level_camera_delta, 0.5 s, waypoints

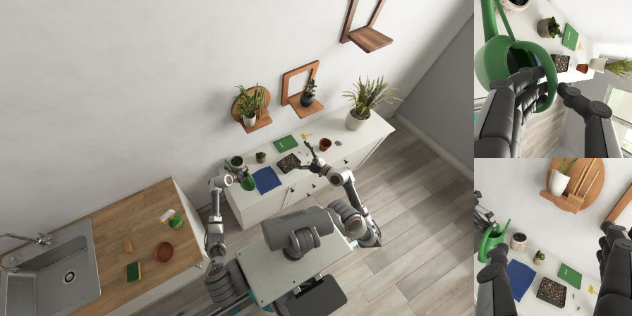R 286 1056 644, -68 19 71, 59 -43 68, 126, tips 0 -75 145, 23 74 147, 0 74 147, -23 74 147. L -22 1261 655, 51 64 57, 52 -76 39, 5, tips 0 14 144, 23 -17 147, 0 -10 146, -23 -14 147. Base. Camera 1543, -5 85 52, 100 6 0

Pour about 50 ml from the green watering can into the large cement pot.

R500500499 L579534508498511496495t500481491i500513495m500510496r500512495 B500500500
